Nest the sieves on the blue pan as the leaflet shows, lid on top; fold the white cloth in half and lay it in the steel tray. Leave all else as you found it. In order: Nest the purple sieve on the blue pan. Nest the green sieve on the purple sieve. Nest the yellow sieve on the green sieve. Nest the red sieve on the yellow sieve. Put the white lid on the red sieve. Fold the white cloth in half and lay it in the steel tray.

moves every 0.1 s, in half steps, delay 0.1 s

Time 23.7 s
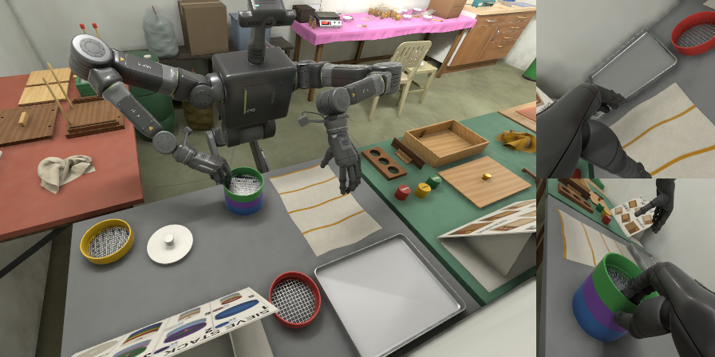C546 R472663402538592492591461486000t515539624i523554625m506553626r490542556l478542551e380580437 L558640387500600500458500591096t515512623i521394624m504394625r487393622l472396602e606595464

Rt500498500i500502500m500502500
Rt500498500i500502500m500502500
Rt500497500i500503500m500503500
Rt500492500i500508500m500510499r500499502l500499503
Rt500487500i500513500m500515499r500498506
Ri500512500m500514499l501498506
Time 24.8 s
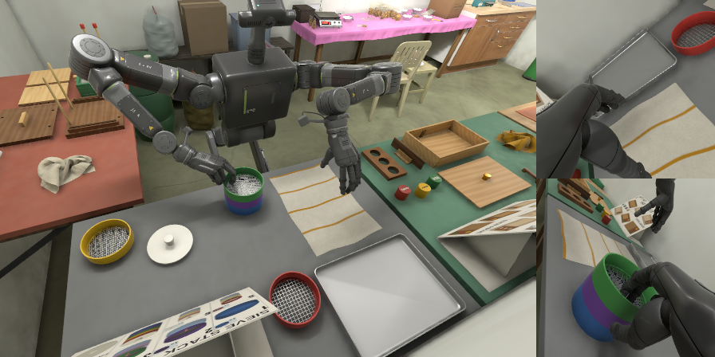C546 R472663401538592492591461486034t515523625i524571625m507571625r490540563l478540558e380580437 L558640387500600500458500591096t515512623i521394624m504394625r487393622l472396602e606595464

R499446502r500500502l501500501
R495422502500504500500
R486416498500508500500
R473440493500516500500l500499501
R457472484500524500500
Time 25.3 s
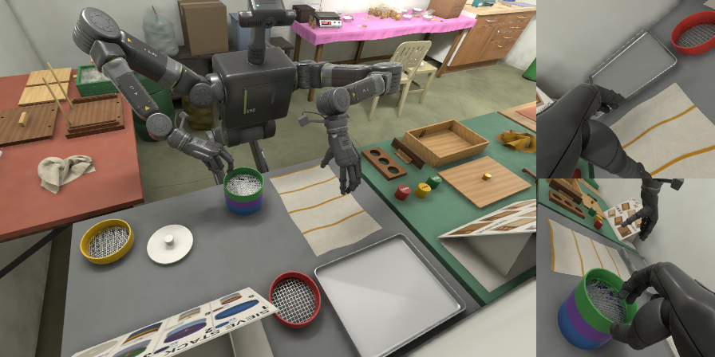C546 R470648401537592490591461483034t515522625i524571625m507571625r490540566l479540559e385567447 L558640387500600500458500591096t515512623i521394624m504394625r487393622l472396602e606595464

R442498477502532501500
R430512475501536503500
R427516473501538503500
R427516473501540503500
R427518471501540503500
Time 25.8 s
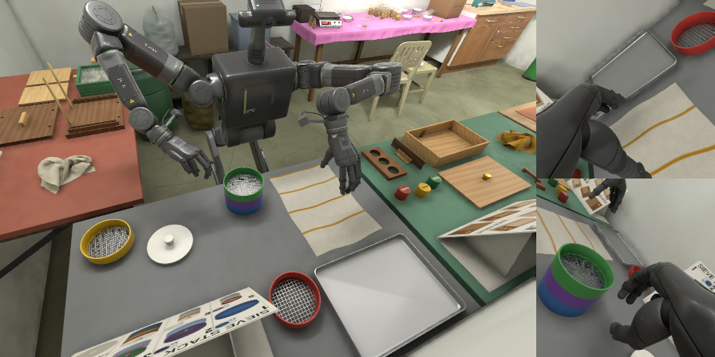C546 R454649394532593481582462456034t515522625i524571625m507571625r490540566l479539560e383565460 L558640387500600500458500591096t515512623i521394624m504394625r487393622l472396602e606596464

R427518471501540503500
R429518472502538501500
R427516471502538501500
R427518471503540503500
R427518471503540503500
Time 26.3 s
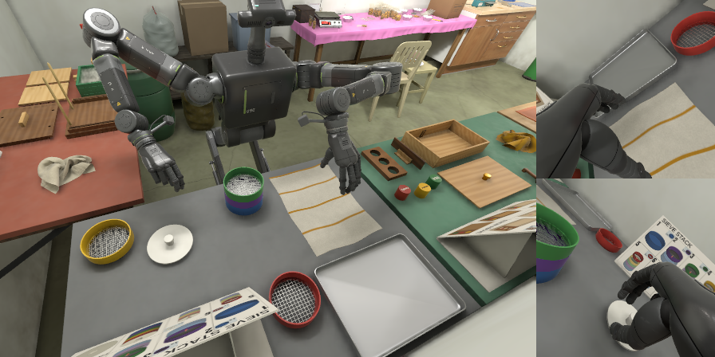C546 R434654386524593472562464430034t515522625i524571625m507571625r490540566l479539560e377572469 L558640387500600500458500591096t515512623i521394624m504394625r487393622l472396602e606596464

R427518471501540503500
R428516469502540501500
R428516469502540501500
R428518469502540501500
R428518469502540501500
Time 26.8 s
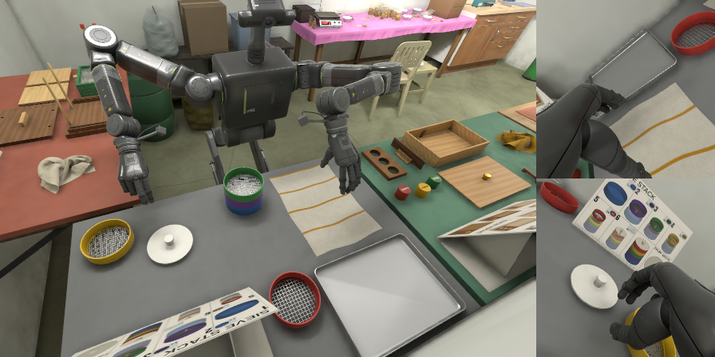C546 R415659377512594468533466412034t515522625i524571625m507571625r490540566l479539560e370586475 L558640387500600500458500591096t515512623i521394624m504394625r487393622l472396602e606596464

R428518469502540501500
R432516471502538501500
R436514472502536501500
R443512476502532501500
R456510481502526501500
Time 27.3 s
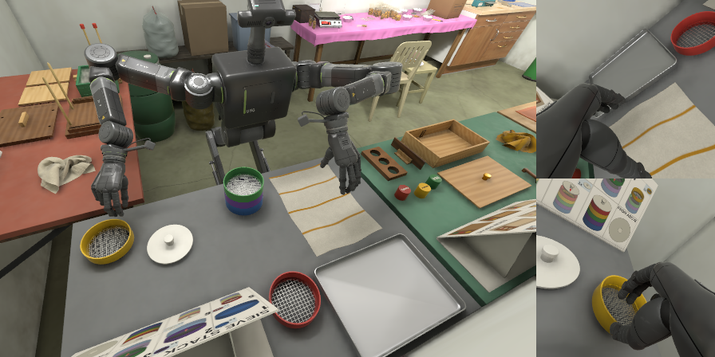C546 R396664369502595468502468405034t515522625i524571625m507571625r490540566l479539560e365600476 L558640387500600500458500591096t515512623i521394624m504394625r487393622l472396602e606596464

R474506489
R493500497499506502500
hold
hold
hold
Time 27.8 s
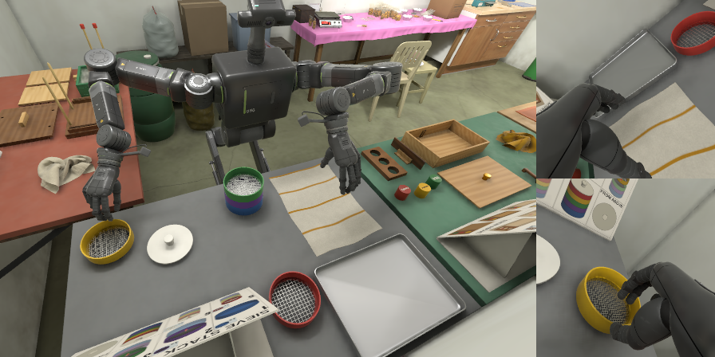C546 R392666367498595468493468405034t515522625i524571625m507571625r490540566l479539560e364603475 L558640387500600500458500591096t515512623i521394624m504394625r487393622l472396602e606596464

R502510501500498500500t500506500i500495500m500495500
R503524499
R503540499t500506500i500495500m500495500
R502548501t500505500i500495500m500495500
R502546501t500505500i500495500m500495500
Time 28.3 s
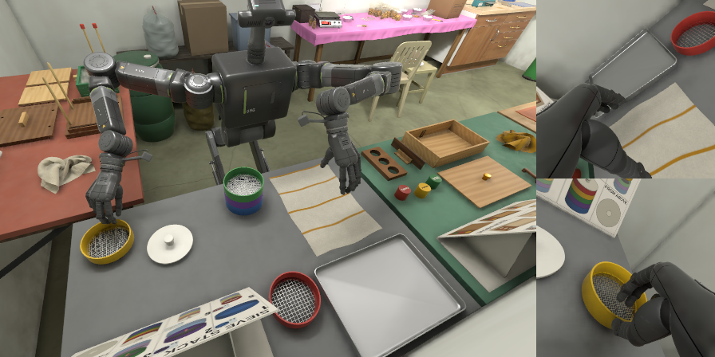C546 R392672367498595468494468405022t515529625i524566625m507566625r490540566l479539560e364606473 L558640387500600500458500591096t515512623i521394624m504394625r487393622l472396602e606596464

R500536500t500504500i500495500m500495500
R502522501t500505500i500495500m500495500
R501512503t500505500i500495500m500495500
Rt500505500i500494500m500494500
Rt500505500i500494500m500494500
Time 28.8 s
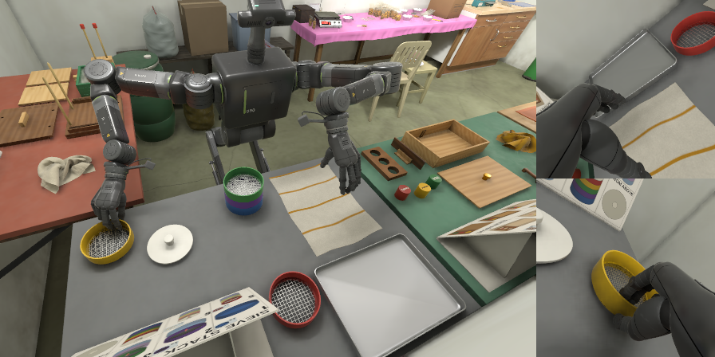C546 R392679367498595468494468405007t515536625i524558626m507558626r490540566l479539560e363611471 L558640387500600500458500591096t515512623i521394624m504394625r487393622l472396602e606596464

Rt500505500i500494500m500494500
Rt500502499i500498499m500499499
Rt500508497i499497498m499498498r500500499l500500499
Rt501513495i498495497m499496497r500500497l501500497
Rt502515494i498494497m499494497
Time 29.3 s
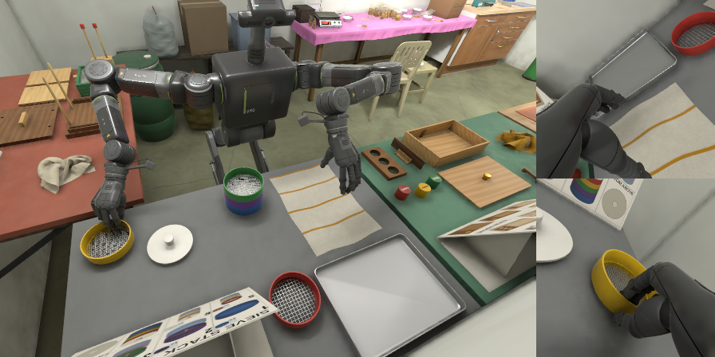C546 R392679367498595468494468405001t515539624i524554625m506555625r490540565l479539559e363611471 L558640387500600500458500591096t515512623i521394624m504394625r487393622l472396602e606596464

Rr500500497l501501497
Rt502513495i499493498m500493497r500500497l501500497
Rl500500498
R502496501r500500497l500500498
hold
Rr500501497l500501498
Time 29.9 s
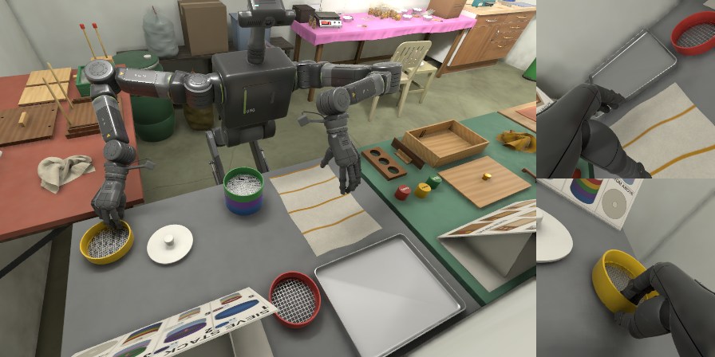C546 R392679367498595468494468405000t515539624i524553625m507554625r491540560l479539554e363611471 L558640387500600500458500591096t515512623i521394624m504394625r487393622l472396602e606596464

R502498501
hold
R500486500t501513495r499501499l500501499
R502466501
R502436501500498500500
R504406502r500501499l500501499
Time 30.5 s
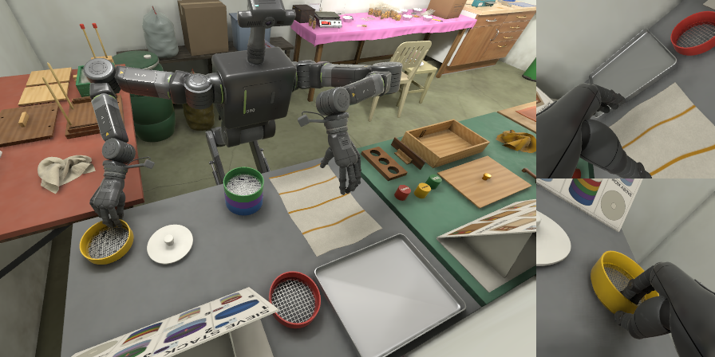C546 R392677367498595468494468405000t515539624i524553625m507554625r490541557l478541552e363609472 L558640387500600500458500591096t515512623i521394624m504394625r487393622l472396602e606596464

R507390503500496500500
R511386505500492500500e521424522
R520404509500486500500e524428519
R530430511500480500500
R540456513500474500500
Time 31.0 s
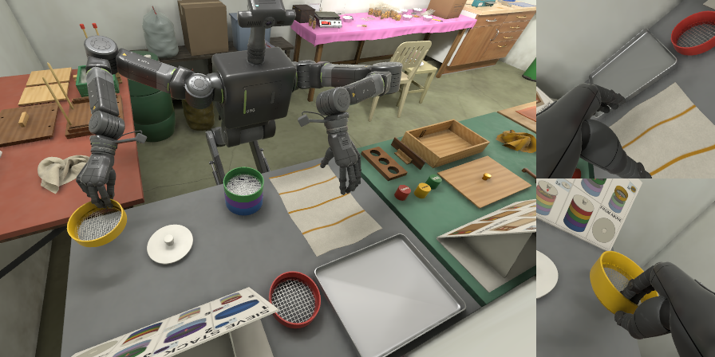C546 R394652368500595469500469405000t515539624i524553625m507554625r490542556l478542551e367592477 L558640387500600500458500591096t515512623i521394624m504394625r487393622l472396602e606596464

R544472514498470499500
R548482516498466499500e522454499
R549486517498464499500e495512507
R553490518500464500500e469568513
R559492521501460498500e462590508
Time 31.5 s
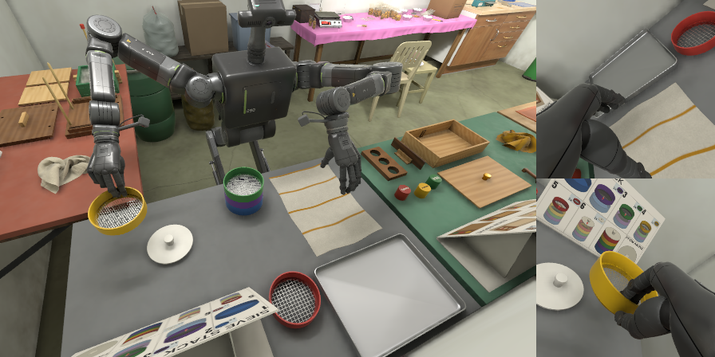C546 R405645371508595470525469408000t515539624i524553625m507554625r490542556l478542551e372580478 L558640387500600500458500591096t515512623i521394624m504394625r487393622l472396602e606595464

R560494521501458498500e467588497
R561494520500456500500
R561494520500458500500
R561496520500458500500
R561498520500458500500
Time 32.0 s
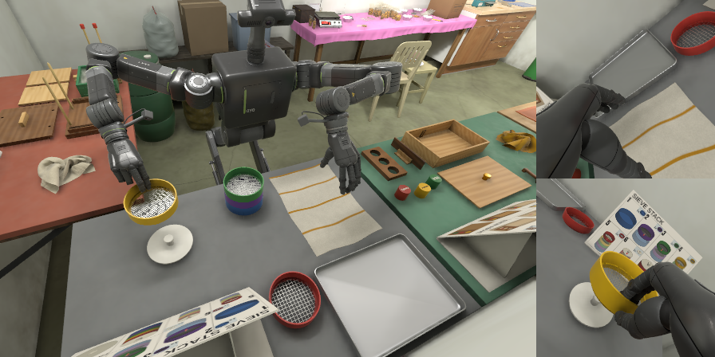C546 R420644376518595475556469423000t515539624i524553625m507554625r490542556l478542551e365600476 L558640387500600500458500591096t515512623i521394624m504394625r487393622l472396602e606595464

R559498519500458500500
R559498519500458500500
R559500519500460500500
R559500519500460500500
R561500520501460498500
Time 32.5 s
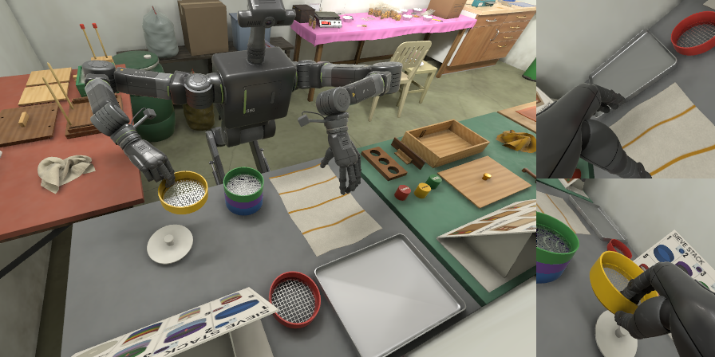C546 R436644381526595483580469448000t515539624i524553625m507554625r490542556l478542551e363609466 L558640387500600500458500591096t515512623i521394624m504394625r487393622l472396602e606595464

R559500519501460498500
R559502519500458500500
R559500519500458500500
R561500520500460500500
R561502520500460500500
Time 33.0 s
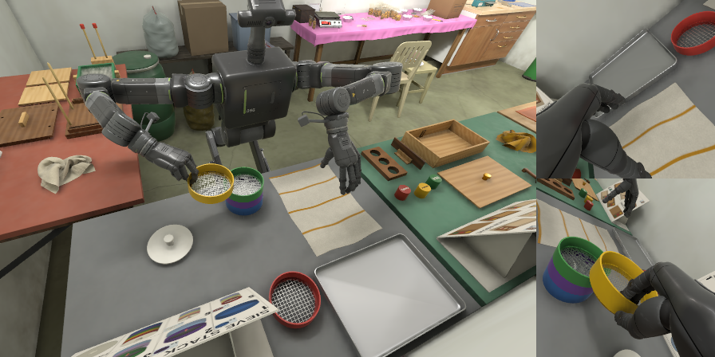C546 R451645386531595494593469481000t515539624i524553625m507554625r490542556l478542551e365614450 L558640387500600500458500591096t515512623i521394624m504394625r487393622l472396602e606595464

R561502520501460498500
R558502518501460498500
R553502518500464500500
R547500518500468500500
R541500515498474499500
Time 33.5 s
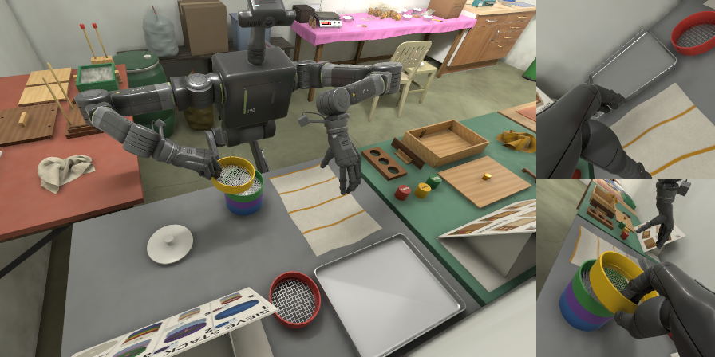C546 R466646391531595505594469514000t515539624i524553625m507554625r490542556l478542551e372617432 L558640387500600500458500591096t515512623i521394624m504394625r487393622l472396602e606595464

R536500513498478499500
R523500508500486500500
hold
hold
hold
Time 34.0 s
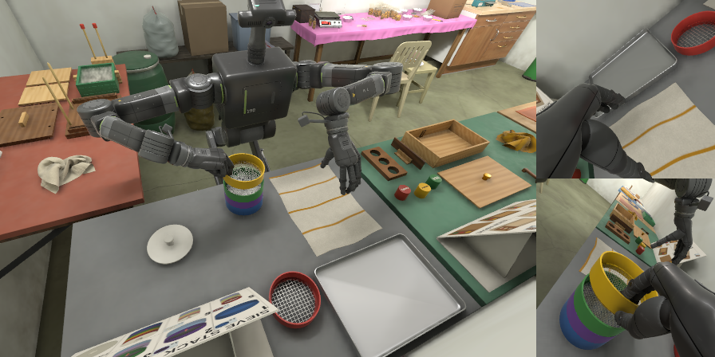C546 R473647393530595510590469529000t515539624i524553625m507554625r490542556l478542551e377620423 L558640387500600500458500591096t515512623i521394624m504394625r487393622l472396602e606595464

hold
R501504503502500496500
R500514500501500492500t502513496i498493497m499493496r500501499
R500522500502500490500
R500526500503500493500
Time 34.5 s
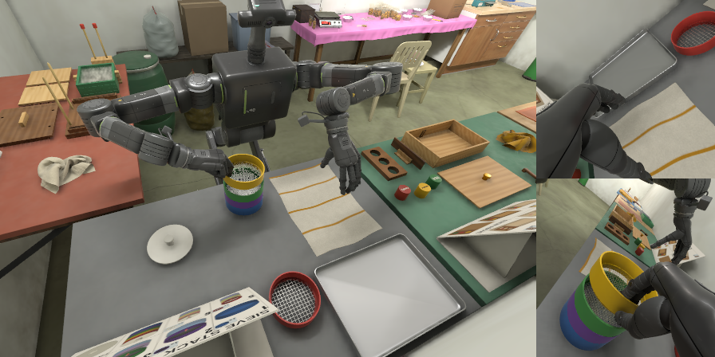C546 R473648393532594511590466529000t515539624i524553625m507554625r490542556l478542551e376620424 L558640387500600500458500591096t515512623i521394624m504394625r487393622l472396602e606595464

R502526501502500494500
R501524503
R501518503
R501512503
hold
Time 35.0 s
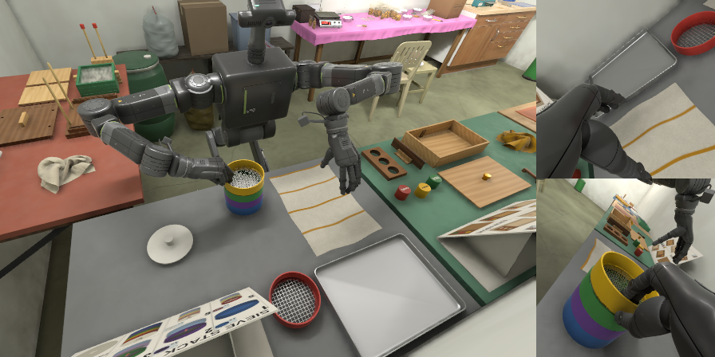C546 R473655393536593512588462528000t515539624i523553625m506554625r490543556l478542551e376621425 L558640387500600500458500591096t515512623i521394624m504394625r487393622l472396602e606595464

hold
Rt502509497i499495498m499494497
R501496503t501503499i500498499m500498499
Rt500499500i500501500m500501500
Rt500499500i500501500
Rt500498500i500502500m500502500
Rt500498500i500502500m500503500
Rt500494500i500506500m500506500r500499501l500499501
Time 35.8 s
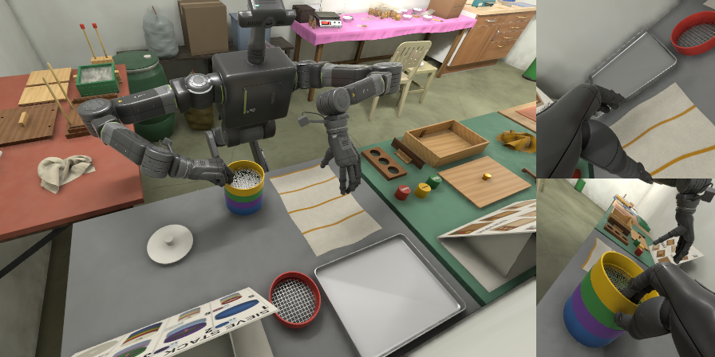C546 R473655393536593512588462528004t515537624i524556625m506556625r490543556l478542551e376621425 L558640387500600500458500591096t515512623i521394624m504394625r487393622l472396602e606595464

Rt500489500i500511500m500511500r500499502l500500503
Rt500487500i500514500m500513500r500498506l500499504
Rr500499504l501497504
Rr500497504l501498505
Rr500498503l500500503
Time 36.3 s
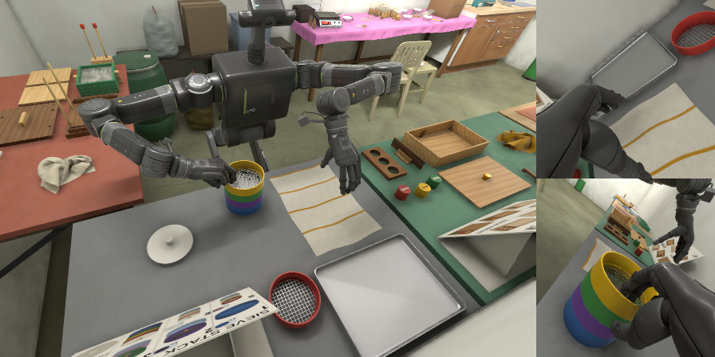C546 R473655393536593512588462528032t515524624i523570625m506571625r490541561l478539555e376621425 L558640387500600500458500591096t515512623i521394624m504394625r487393622l472396602e606595464

Rr500499503l500500503
R501484503r500500502
R501460503r500500502
R505438493500502500500r500501502
R515426480500510500500
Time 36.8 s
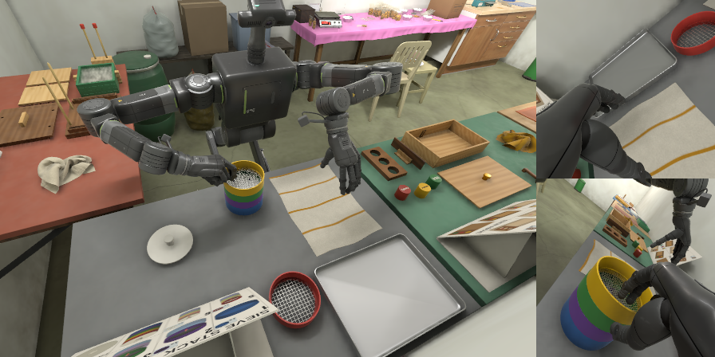C546 R473650392536593512588462528034t515522624i524571625m506571625r490539565l478539559e376620425 L558640387500600500458500591096t515512623i521394624m504394625r487393622l472396602e606595464

R529432458500520500500
R543448436499530502500
R552466420499536502500
R554480414499538502500
R555494412498538504500e541498455
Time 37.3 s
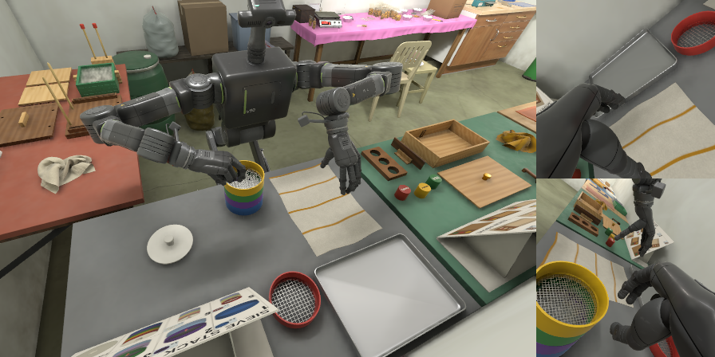C546 R482637377537593504593463507034t515522624i524571625m506571625r490540566l478539559e382621417 L558640387500600500458500591096t515512623i521394624m504394625r487393622l472396602e606595464

R556508415498540504500e542496457
R556520415498540504500e543498460
R556532415499540502500e544502462
R554542414497538501500
R553550416498538504500
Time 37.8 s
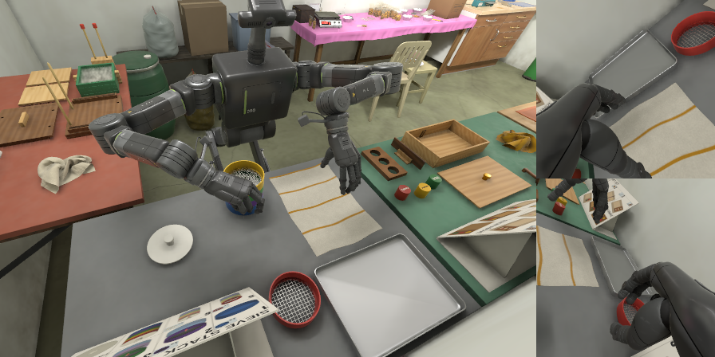C546 R496642354534594493591466476034t515522624i523571625m506571625r490540566l478539559e394620405 L558640387500600500458500591096t515512623i521394624m504394625r487393622l472396602e606595464

R552556418498538504500
R553558421499538502500
R550562424499536502500
R549564427499534502500e571510467
R540558437498530504500
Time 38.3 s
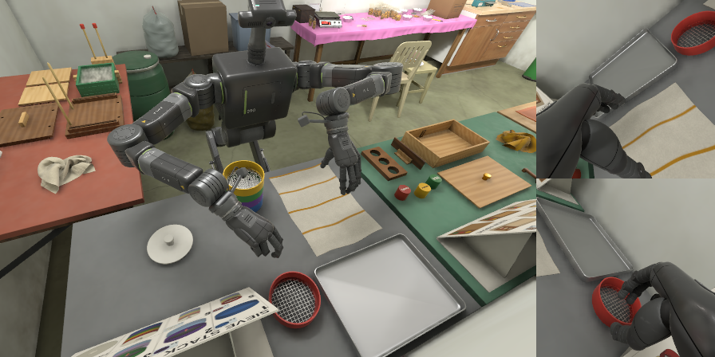C546 R509656333528595484579468448034t515522624i523571625m506571625r490540566l478539559e409623396 L558640387500600500458500591096t515512623i521394624m504394625r487393622l472396602e606595464

R533548449498524504500
R520532467497516501500
R510516487
hold
hold
